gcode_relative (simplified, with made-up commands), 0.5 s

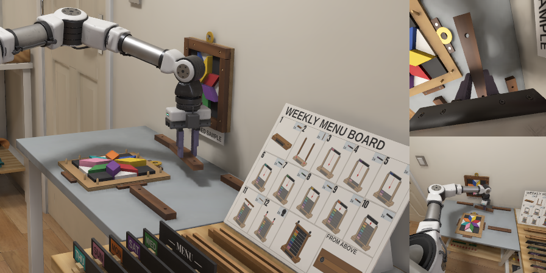R 807 -16 66, 1 1 -100, 100 4 1, 27. Base. Camera 294 -1666 598, 31 91 -27, 95 -31 4

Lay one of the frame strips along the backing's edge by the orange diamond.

G91 G1 X-105.4 Y84.9 Z8.4 A-0.5 B0.0 C-41.5 S19.7
